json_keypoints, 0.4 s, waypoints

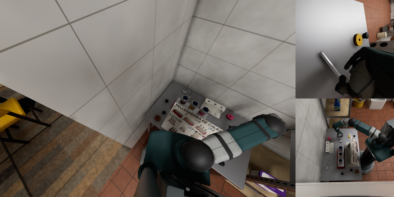R 356 -432 52, 37 38 -85, -93 20 -31, 11, tips 17 28 106, 18 64 107, 6 44 73. Base. Camera 5 188 931, 49 12 -86, 24 -97 0
{"arm": {"points": [311.9, -477.6, 153.9, 370.4, -435.4, 56.7, 341.9, -429.4, 47.1], "thumb": [17.2, 28.2, 106.0], "index": [17.6, 64.0, 107.4], "middle": [6.0, 43.7, 73.3]}, "base": [0.0, 0.0, 0.000]}

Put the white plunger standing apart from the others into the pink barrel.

{"arm": {"points": [310.4, -480.9, 146.1, 370.3, -439.3, 49.4, 341.3, -433.1, 39.2], "thumb": [17.2, 28.9, 105.8], "index": [17.8, 66.2, 107.5], "middle": [6.0, 43.7, 74.4]}}
